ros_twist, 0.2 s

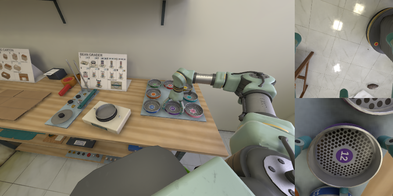R 453 -383 34, 0 0 -100, -70 71 0, 116, tips 0 -65 147, 58 33 147, -58 33 147. L 281 518 214, 0 1 -100, 30 -95 -1, 142, tips 0 82 147, 71 -41 147, -71 -41 147. Base. Head -23 43. Camera 100 -33 544, 67 -29 -68, -40 -92 0

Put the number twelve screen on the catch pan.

right_twist: {linear: {x: 0.000, y: 0.000, z: 0.000}, angular: {x: 0.00, y: 0.00, z: 0.00}}
right_gripper: {position: 0.101}
right_thumb: {thumb_x: 0.000, thumb_y: -0.030, thumb_z: 0.004}
right_index: {index_x: 0.000, index_y: -0.002, index_z: 0.005}
right_middle: {middle_x: 0.000, middle_y: -0.001, middle_z: 0.005}
left_twist: {linear: {x: 0.000, y: 0.000, z: 0.000}, angular: {x: 0.00, y: 0.00, z: 0.00}}
left_gripper: {position: 0.142}
left_thumb: {thumb_x: 0.000, thumb_y: 0.000, thumb_z: 0.000}
left_index: {index_x: 0.000, index_y: 0.000, index_z: 0.000}
left_middle: {middle_x: 0.000, middle_y: 0.000, middle_z: 0.000}
cmd_vel: {linear: {x: 0.000, y: 0.000}, angular: {z: 0.00}}
head: {pan: 0.00, tilt: 0.00}
